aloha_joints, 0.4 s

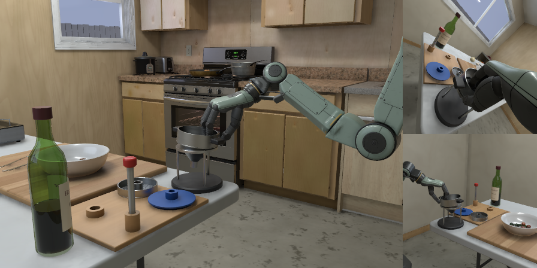R joints -12 11 113 36 -82 -41, 573 250 148, 20 23 -95, 47 83 30, 10, tips 21 41 148, 27 73 150, 6 68 149, -16 70 145. Torso joints 589. Camera -214 1046 403, 72 -67 -21, -68 -73 -1
[-0.206, 0.185, 1.981, 0.628, -1.424, -0.712, 0.09, 0.021, 0.041, 0.148, 0.027, 0.073, 0.150, 0.006, 0.068, 0.149, -0.016, 0.070, 0.145, 0.589]

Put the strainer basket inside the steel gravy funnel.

[-0.206, 0.197, 2.000, 0.626, -1.450, -0.694, 0.21, 0.019, 0.034, 0.148, 0.027, 0.079, 0.150, 0.005, 0.079, 0.150, -0.016, 0.079, 0.145, 0.589]
